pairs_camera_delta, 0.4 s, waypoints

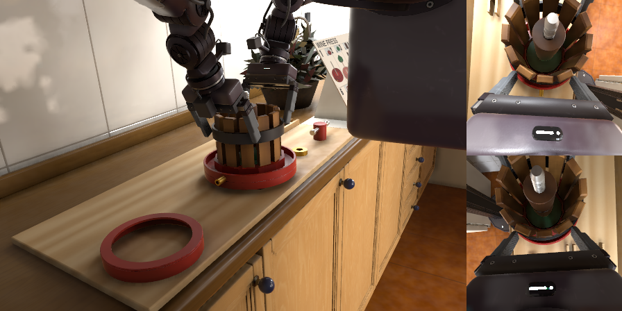R 71 -92 892, -18 98 -3, -83 -14 55, 110. L -7 -47 785, 32 70 64, 83 12 -54, 110. Base. Camera 360, -7 -93 -35

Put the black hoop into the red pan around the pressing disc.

R: position x=+2 y=+48 z=+14 rotation rx=-0.7 ry=-0.4 rz=+0.2 | L: position x=+7 y=+44 z=+19 rotation rx=+1.1 ry=+0.1 rz=+0.0 | base forward=+0 left=+0 turn_left=+0.0
